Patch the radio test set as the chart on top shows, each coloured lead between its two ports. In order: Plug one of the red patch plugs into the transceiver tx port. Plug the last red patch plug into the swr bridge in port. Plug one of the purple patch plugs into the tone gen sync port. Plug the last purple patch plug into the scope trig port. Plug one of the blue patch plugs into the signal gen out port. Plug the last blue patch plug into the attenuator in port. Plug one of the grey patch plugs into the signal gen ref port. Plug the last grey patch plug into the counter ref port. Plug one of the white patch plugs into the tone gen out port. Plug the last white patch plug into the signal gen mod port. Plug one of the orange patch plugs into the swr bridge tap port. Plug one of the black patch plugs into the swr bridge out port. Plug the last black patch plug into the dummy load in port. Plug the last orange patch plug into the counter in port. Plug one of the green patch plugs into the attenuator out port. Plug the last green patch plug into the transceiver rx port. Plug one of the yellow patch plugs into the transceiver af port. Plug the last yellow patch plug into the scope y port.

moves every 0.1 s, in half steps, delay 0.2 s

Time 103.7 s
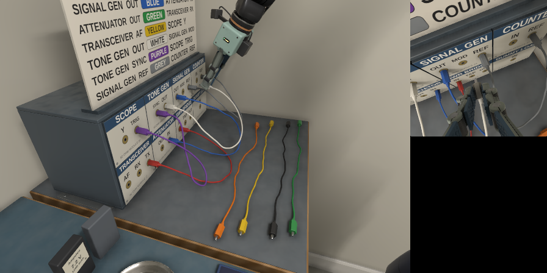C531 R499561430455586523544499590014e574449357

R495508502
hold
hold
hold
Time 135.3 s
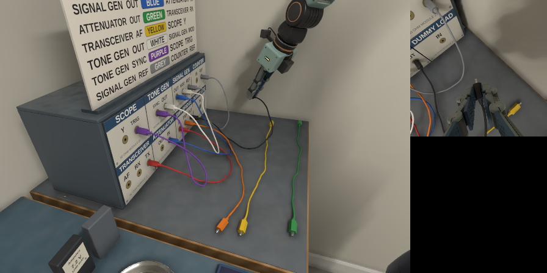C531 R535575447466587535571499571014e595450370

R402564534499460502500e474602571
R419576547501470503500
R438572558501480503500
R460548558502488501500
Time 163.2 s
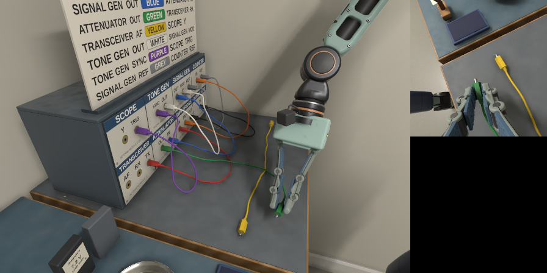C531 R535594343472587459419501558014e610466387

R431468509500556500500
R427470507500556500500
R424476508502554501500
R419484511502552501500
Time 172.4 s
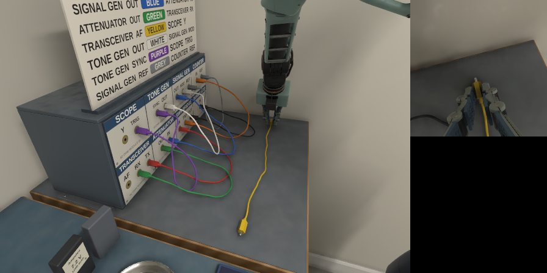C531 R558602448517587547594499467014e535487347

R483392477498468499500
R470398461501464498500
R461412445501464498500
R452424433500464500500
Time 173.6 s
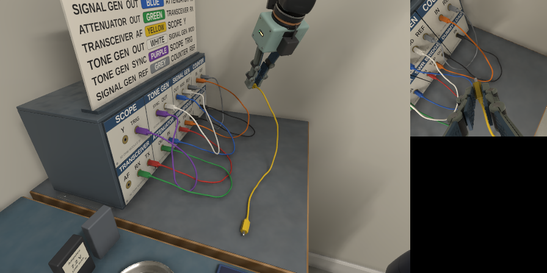C531 R530553410479586545590500543014e570438315

R433498405499466502500
R433508405499468502500
R435516406500468500500
R437524406498470499500
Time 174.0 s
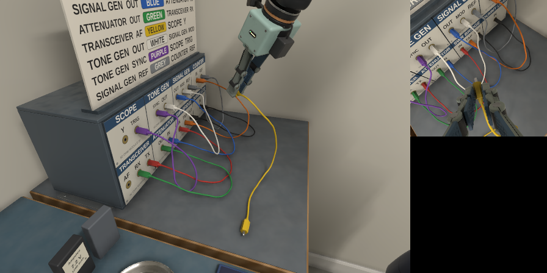C531 R516551389468587538576500565014e578434309

R438530409497472501500
R434536412499474502500
R434542414500476500500
R434548420500478500500
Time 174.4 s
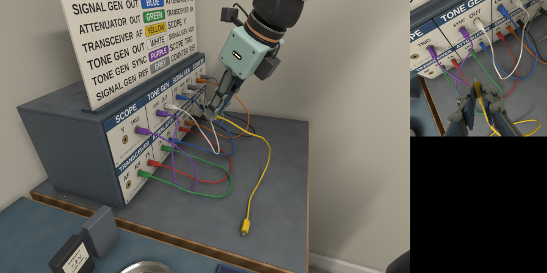C531 R502557369460587530560500580014e578434307

R431558434499480502500
R427568450499480502500
R429580474498482499500
R431588496498486499500
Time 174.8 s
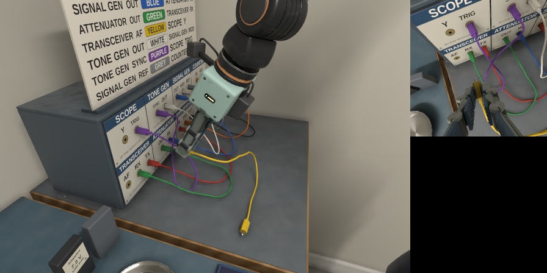C531 R487569352456587524546499589014e568439309

R431586513499488502500
R432576522499492504500
R440552525499496502500
R449528522499498502500
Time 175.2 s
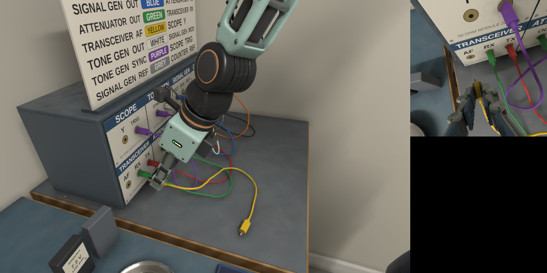C531 R472588351454587519537499593014e552451322

R472510513
hold
hold
hold
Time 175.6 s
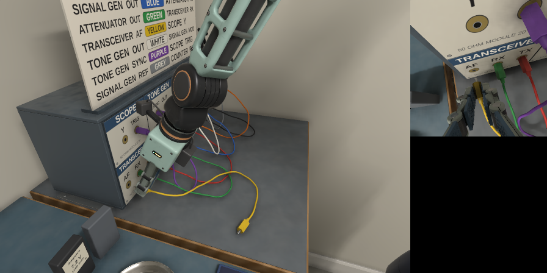C531 R464594354453587517536501593014e544460327

R494498504502500501500
R486498508503498503500
R485500507
R487500506
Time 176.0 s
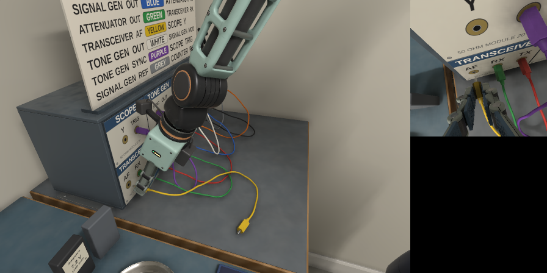C531 R463593355453586518535500594014e544460327

R483500506
R478498507502500501500
R477498511503502503500
R472498513504502508500
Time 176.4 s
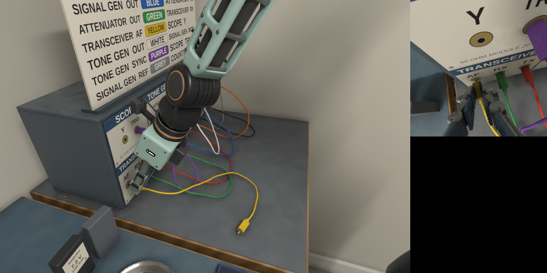C531 R460594356452586518535500594014e543462327

R470496512
R470496512504500508500
R469496514
R472496513504500508500
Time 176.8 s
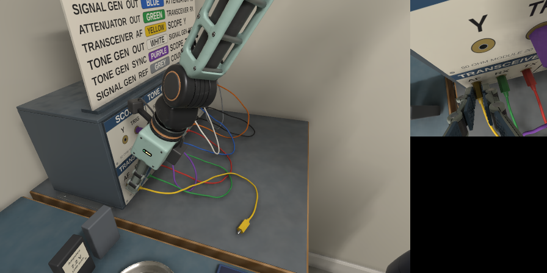C531 R458594357452586518535500594014e542463326

R486498508502500505500
R501498503502500501500
R504498501500500500500
hold
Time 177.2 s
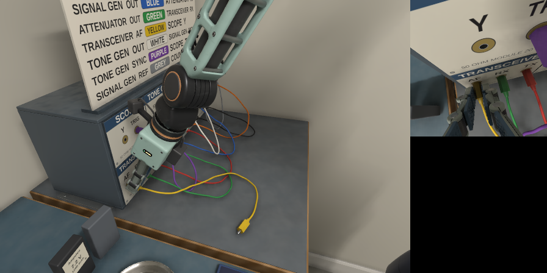C531 R458594357452586518535500594014e542463326

hold
R502500501
hold
hold
hold
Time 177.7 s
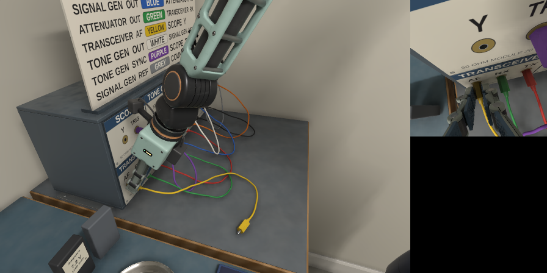C531 R458594357452586518535500594014e542463327

R500500500
hold
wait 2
R500500500500500500510
R500500500500500500508
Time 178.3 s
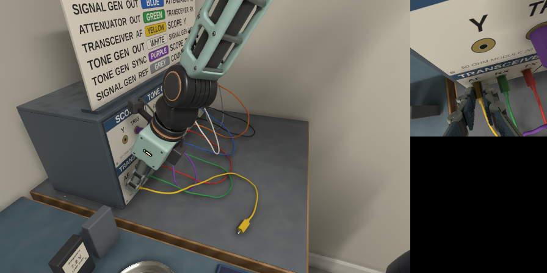C531 R458594357452586518535500594014e542463327

hold
hold
R505496498
R524476492
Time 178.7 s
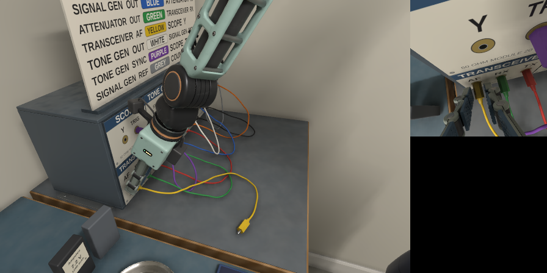C531 R458594357452586518535500594022e542463327

R545454482501500498500
R565436475
R578430469500496500500
R583428471500480500500
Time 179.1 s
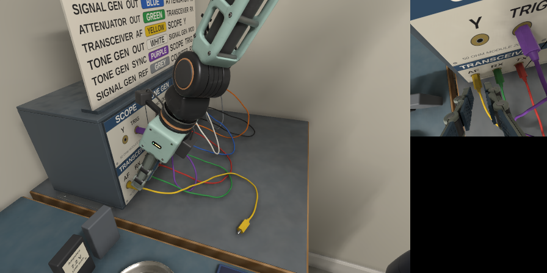C531 R465587354452586519535499594022e547457325

R582436475499464497500
R572452478500458496500
R563466480499458497500
R560478482499458497500
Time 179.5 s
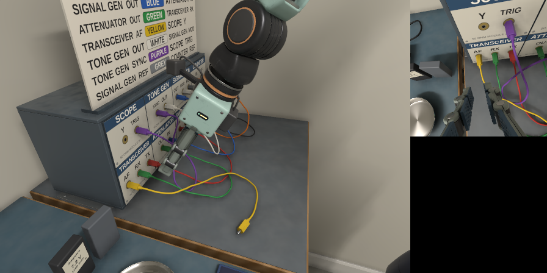C531 R483572348449586510518499598022e566442329

R561492484499458497500
R562504482499456497500e559504566
R561522484499452497500e548518577
R561540486498448499500e537534590
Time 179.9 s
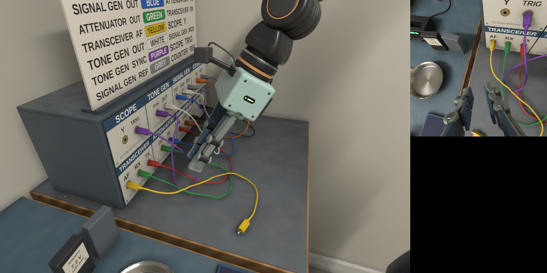C531 R496568344450586494487499599022e583438343

R559558490498446499500e525548594
R554566492498446499500e509556586
R548572490499448497500e495560577
R546576491501452498500
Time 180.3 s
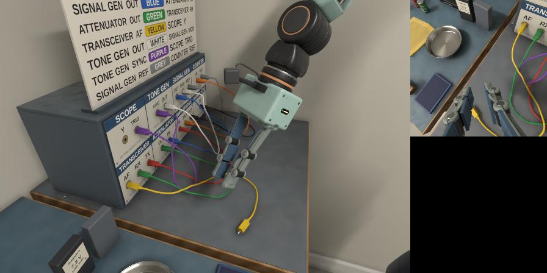C531 R509577342456586475450499587022e592444361

R534568495501462498500
R522554498501472498500
R509534499501484498500
R503512499
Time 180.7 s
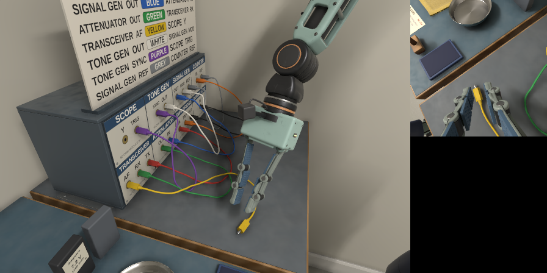C531 R517592340467586462425500566022e590458376

hold
hold
R501524498500498500500
R500546496
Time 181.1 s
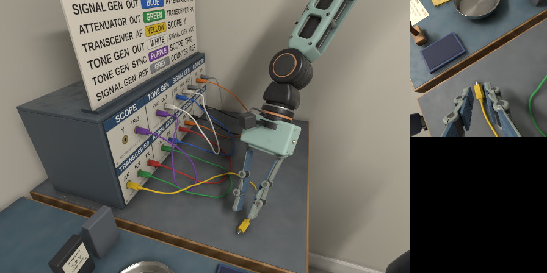C531 R518595340469587461422500562022e588461378

R500546496
R500534500502500501477
R502518501
R499508502
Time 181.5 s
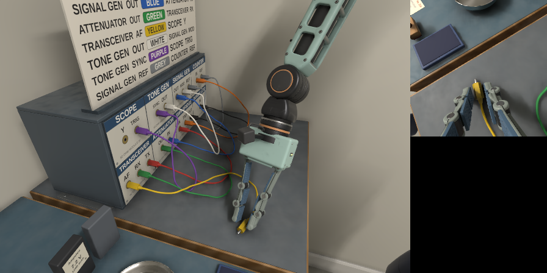C531 R518603339469587460421500562022e584467382

hold
hold
hold
R494502504
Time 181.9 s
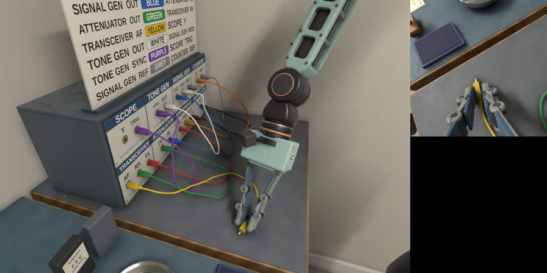C531 R519604339469587460421500561015e584468383

R489476507502506501500
R485444507500512500500
R475412510500526500500
R463398514500542500500
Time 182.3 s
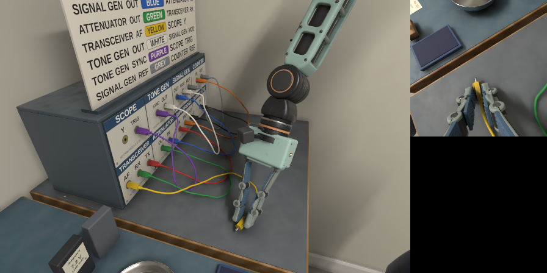C531 R517600340468587462423500564014e584467382

R453402517500550500500
R446410520499552502500
R437422526499554502500
R432434528499556502500
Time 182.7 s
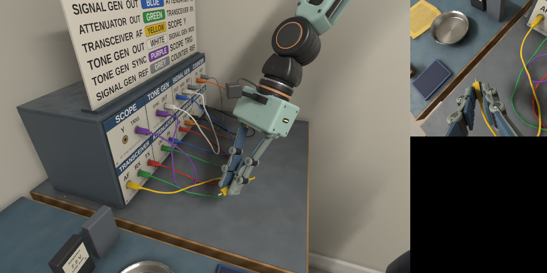C531 R509580343458587474446500584014e590450368

R425444530499554502500
R422452531501552503500
R421458530502550501500
R422464531502546501500e445496422
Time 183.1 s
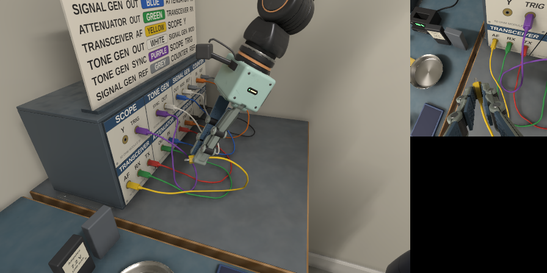C531 R494566349451587492484500599014e586439349

R420478532501544503500e439510439
R417502535499546502500e420526439
R424522527500540500500e416536444
R442530519502526501500e432536460
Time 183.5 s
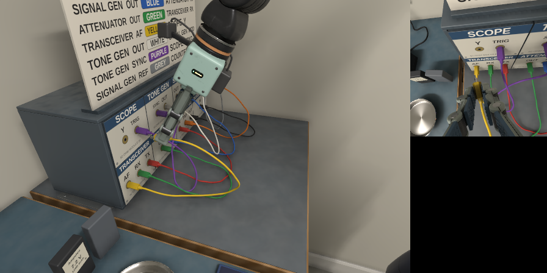C531 R476560356451587509519500598014e574438332

R467528514504514501500e454528479
R488518508e479514492
R499506502e494504498
Re499500502
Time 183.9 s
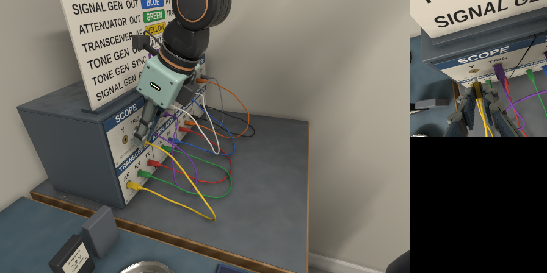C531 R465566360453587519535499594014e560445324

hold
hold
hold
R493500502497500501500
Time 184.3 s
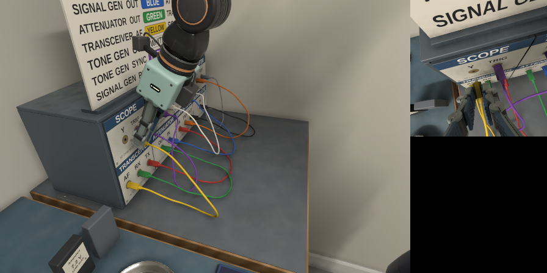C531 R465566360453586519535499594014e559446323

R488500504497498501500
R485500507
R485500505
R483500506
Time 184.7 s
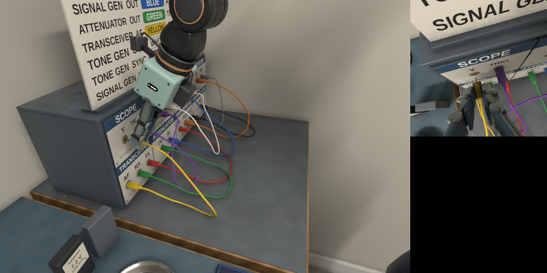C531 R464566361453586517535500594014e559446325

R480500508
R475500510500500504500
R470500512502500507500
R467500514504500508500
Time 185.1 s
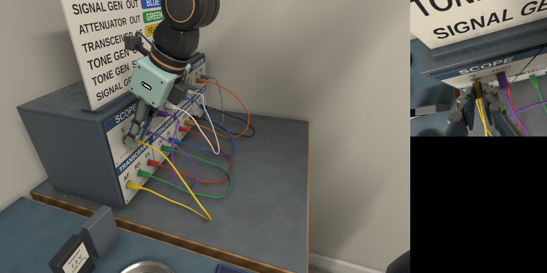C531 R461566362454587517535500594014e557448326

R463498514505500510500
hold
R475496510502500507500
R488498504501500503500
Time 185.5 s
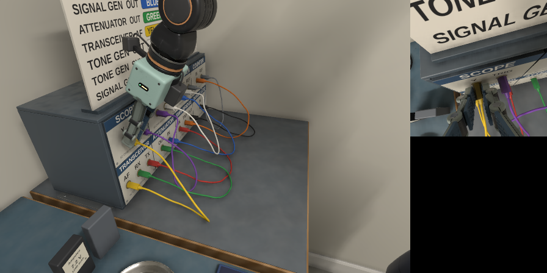C531 R460566362452586517535501594014e555449327

R503498499500500500500
R505498498
hold
hold
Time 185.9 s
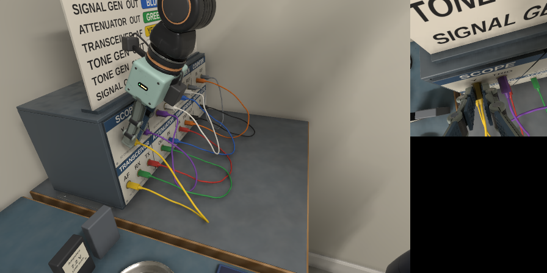C531 R460566362453587517535501594014e556448326

R503498499
hold
R503498499
hold
R500500500
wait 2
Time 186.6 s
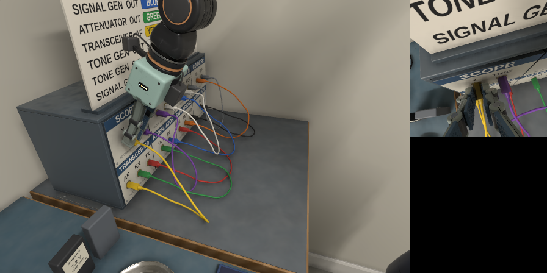C531 R460566362453586517535501594014e556448327

hold
R500500500500500500510
R500500500500500500508
hold
hold
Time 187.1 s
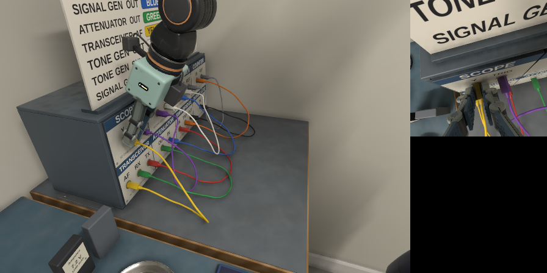C531 R460566362453586517535501594016e556448327

R507494498
R528474489
R552450481498500499500
R574430474
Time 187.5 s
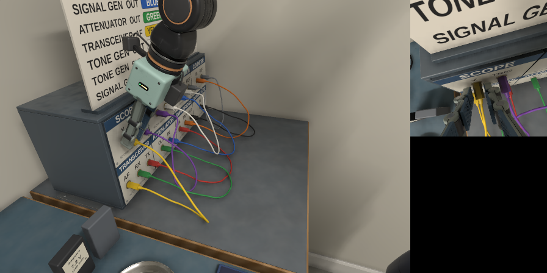C531 R460566362453586517535501594022e557448326

R589426477500500500518
R603438498
R612452520498500499537
R611468539
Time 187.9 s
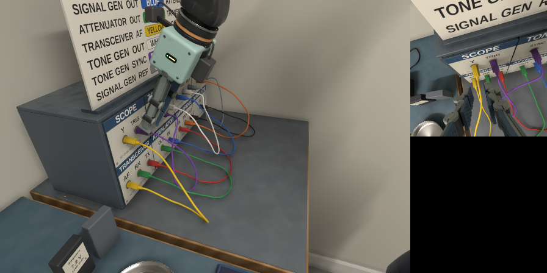C531 R475552357452586517535501594023e573437322

R602482548499500497528
R582490543
R554496533
R525500518
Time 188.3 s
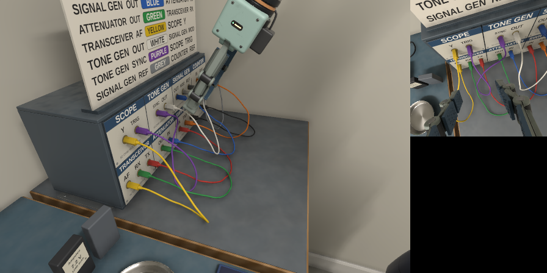C531 R499544365452586516535502594070e594429322

hold
R502500501
hold
hold
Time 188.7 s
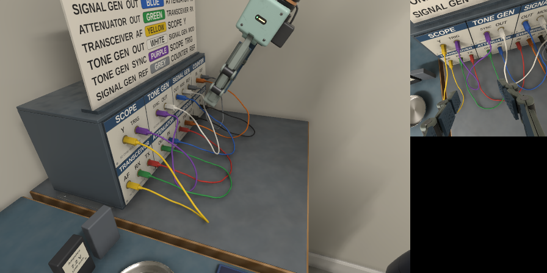C531 R506544369452587516534502594070e598429321

hold
hold
hold
hold
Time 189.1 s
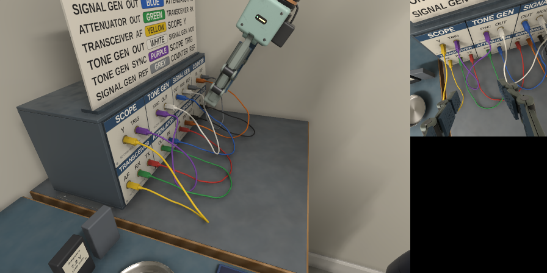C531 R506544369453587516534502594070e598429321

hold
hold
hold
hold
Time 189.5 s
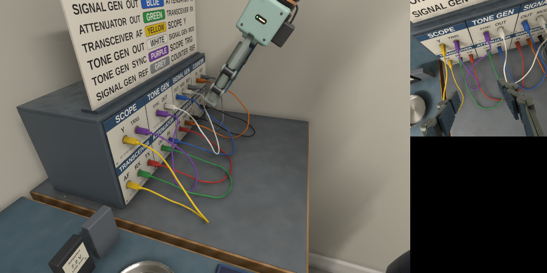C531 R506544369453587516535502594070e598429321

hold
hold
hold
hold
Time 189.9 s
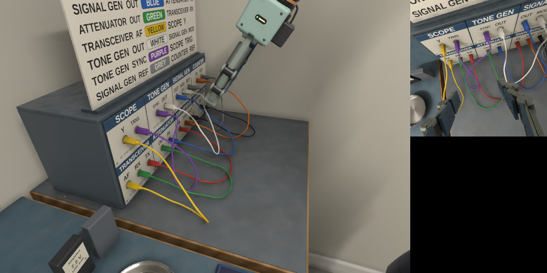C531 R506544369453587516535502594070e598429321

done
